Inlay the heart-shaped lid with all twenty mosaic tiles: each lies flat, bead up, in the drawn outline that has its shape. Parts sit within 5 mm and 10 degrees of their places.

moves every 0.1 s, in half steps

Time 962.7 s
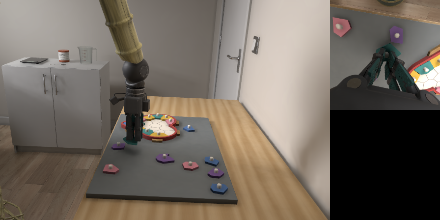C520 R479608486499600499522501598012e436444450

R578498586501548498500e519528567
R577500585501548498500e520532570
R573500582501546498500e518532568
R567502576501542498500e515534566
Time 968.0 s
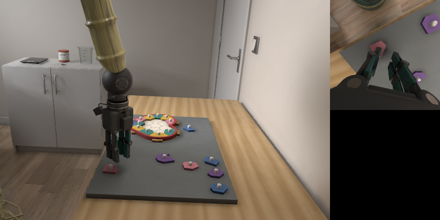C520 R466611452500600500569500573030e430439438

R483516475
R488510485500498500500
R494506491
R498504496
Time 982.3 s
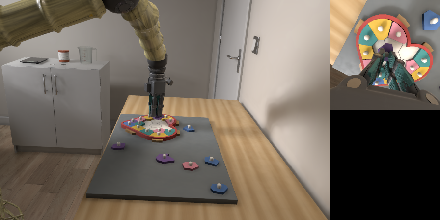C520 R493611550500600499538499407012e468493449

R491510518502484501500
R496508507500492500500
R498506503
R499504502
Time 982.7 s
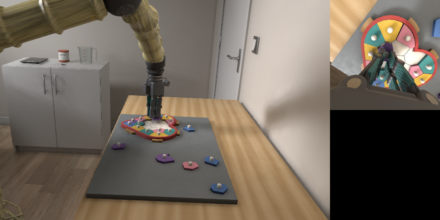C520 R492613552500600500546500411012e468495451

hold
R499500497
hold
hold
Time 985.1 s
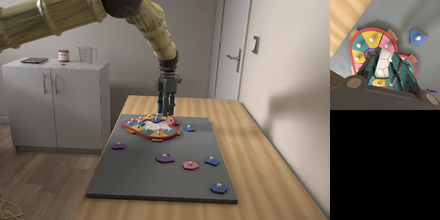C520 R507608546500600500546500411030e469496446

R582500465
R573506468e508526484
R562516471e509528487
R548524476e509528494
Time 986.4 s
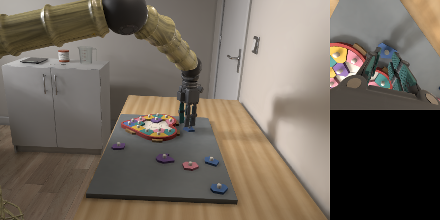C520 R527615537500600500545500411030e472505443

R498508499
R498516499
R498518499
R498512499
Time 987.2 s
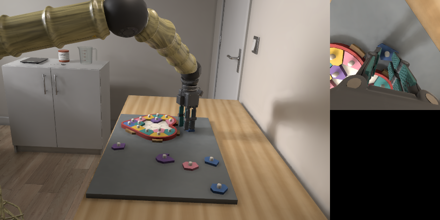C520 R527618537500600500545500411030e472507444

R500500500
hold
R498500499
R499500497498500499478
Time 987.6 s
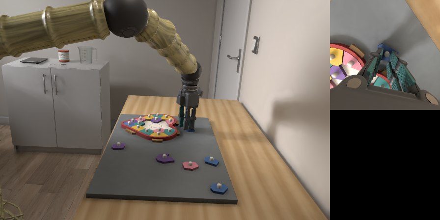C520 R527618537500600500545500411022e473507443

R499500502
R499500502500500500500
hold
R499498497
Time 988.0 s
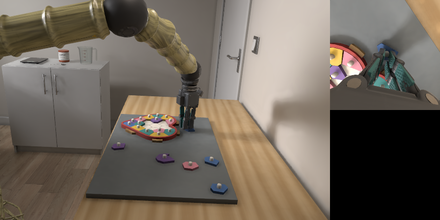C520 R527618536500600500545500411012e472507444

R499486502
R499472502
R488468504
R476470508
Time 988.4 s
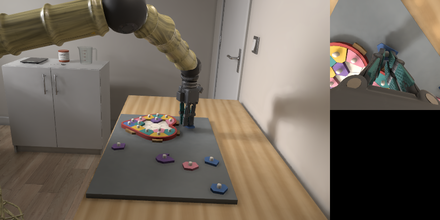C520 R526614537500600500545500411012e472504443

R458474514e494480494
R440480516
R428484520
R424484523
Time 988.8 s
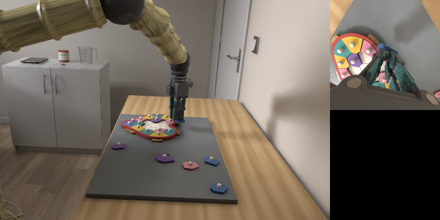C520 R514609540501600500545500411012e470498442

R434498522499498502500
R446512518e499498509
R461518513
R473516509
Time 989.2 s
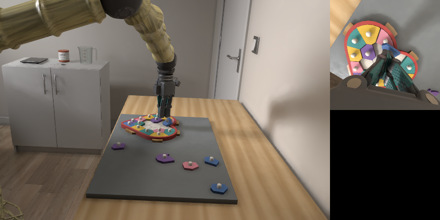C520 R502611544500600500545499411000e469496444

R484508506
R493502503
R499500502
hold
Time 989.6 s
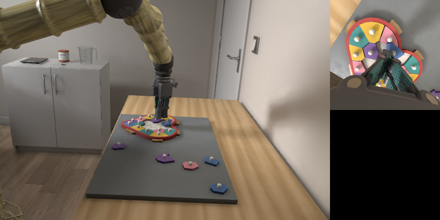C520 R500612545500600500545500411000e469496445

R500496500500500500523
R502486497500502500500
R506478494500504500500
R511484490500506500500
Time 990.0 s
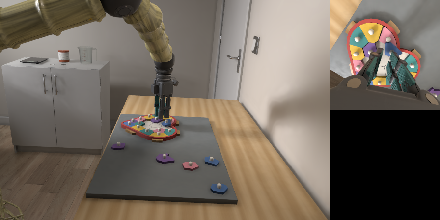C520 R501610544500600500544500410022e469495444

R514496490500506500500
R513504491500504500500
R509506494500504500500
R505504496
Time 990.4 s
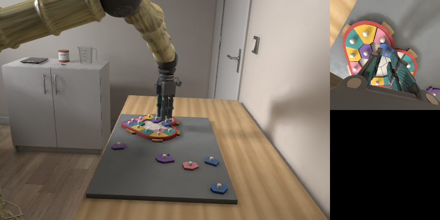C520 R504610542500600500541500409023e469495442

R501502498
hold
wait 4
R501500498
hold
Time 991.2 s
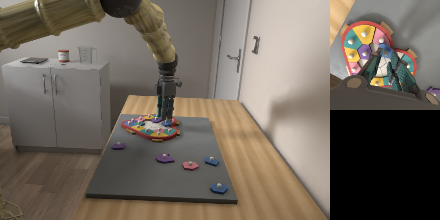C520 R504610542500600500540500408023e469495442

hold
R497500501501500498500
R496502500504502490500
R494504498505504482500
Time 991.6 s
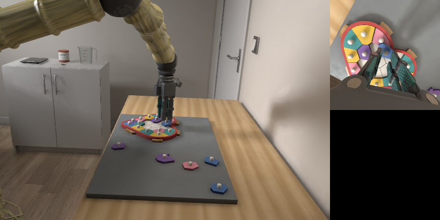C520 R504611542503600501540500408023e468494442

R489506498506506468500e485460502
R485508498509508460500
R485506498510506466500
R489504498509504475500
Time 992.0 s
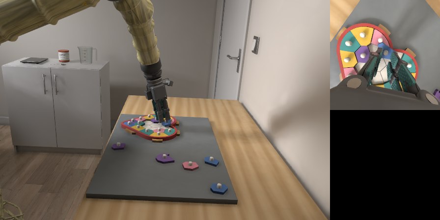C520 R501612541527596506535496406023e465485444

R494504498505502484500
R496504500503502492500
R502508501
R504512500
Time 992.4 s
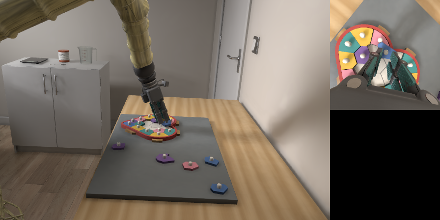C520 R501614541535593509533496406023e463482446

R504514500
R503512502
R502506501
R500502500498500499477
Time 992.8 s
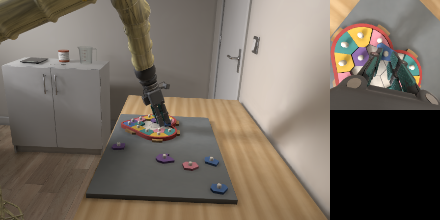C520 R502616541535593508533496406023e464484447

Re503506499
R499500502500500500500
hold
R500498500
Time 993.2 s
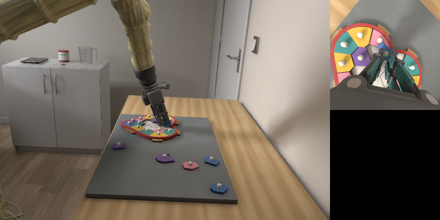C520 R502616541535593508533496406012e464484446

R500486500
R500474500499500502500
R499478502495496516500
R497488505491492530500e512526484
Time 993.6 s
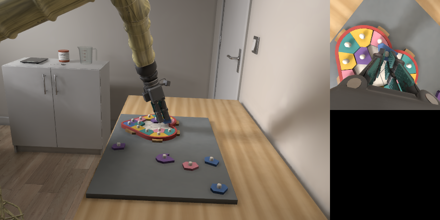C520 R502612541531595507534496406012e464483445

R495490508488486533500e517536485
R494486510491478530500e515536491
R492490512492478528500e515538498
R494498510491482525500
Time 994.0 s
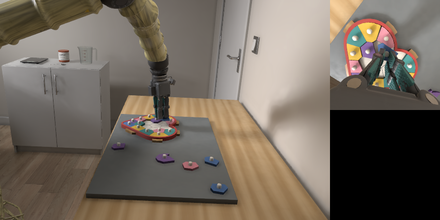C520 R500610543507600502548498412012e467491443

R497508508495484516500
R498510506500488504500
R496508502
R498504503501498498500
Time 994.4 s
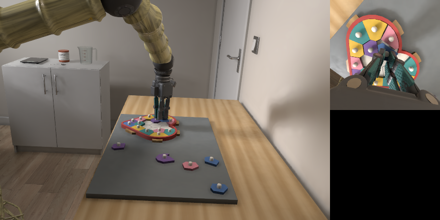C520 R500612544500600500555500417012e469495444

R499504502
R500504500
hold
hold
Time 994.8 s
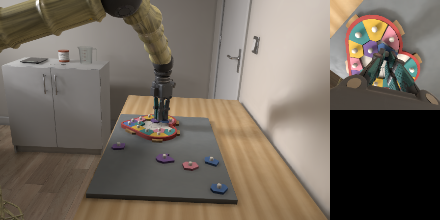C520 R500613544501600500556500417012e469495445

R499500502
hold
hold
R497504501
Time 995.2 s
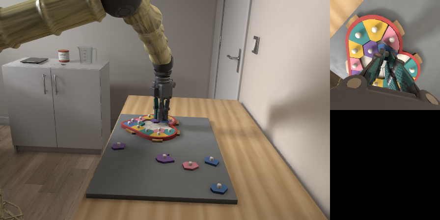C520 R500613545501600500556500417012e469495445

R496508502499500502500
R498508503
R499506502
R500504500
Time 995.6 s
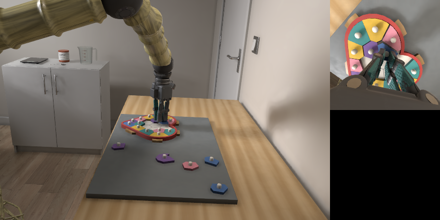C520 R500615545500600500556500417012e469496446

R500504500
R500504500
R500504500
hold
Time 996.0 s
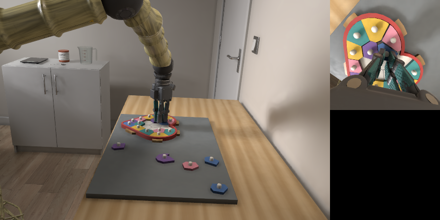C520 R500616545500600500556500417012e469497446

hold
hold
R500504504
R501506510
R502504508
